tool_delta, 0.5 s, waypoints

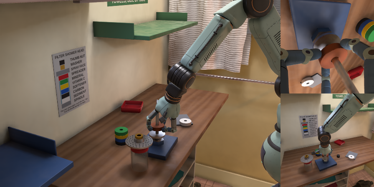R 72 502 1001, -26 92 30, -60 -40 69, 45, tips 0 -20 134, 34 15 148, -32 14 147. Base. Camera 599, 0 34 94, 100 1 0

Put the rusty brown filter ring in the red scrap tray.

R497560376500500500485t500503499i480494494m520494493 B500500500
